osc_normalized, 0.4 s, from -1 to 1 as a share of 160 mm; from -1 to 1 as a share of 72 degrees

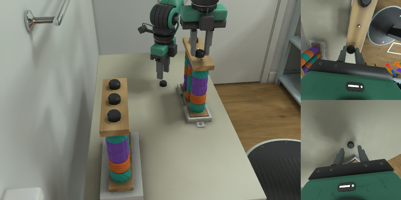R 642 -49 55, 0 0 -100, -42 -91 0, 44. L 542 135 236, 0 0 -100, -99 -12 0, 27. Base. Camera 645 881 616, 4 -80 -59, -100 -4 -2

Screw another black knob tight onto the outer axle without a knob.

[0.000, 0.000, 0.000, 0.000, 0.000, 0.000, 0.20, -0.061, -0.087, -0.019, 0.000, 0.000, 0.000, 1.00, 0.000, 0.000, 0.000]
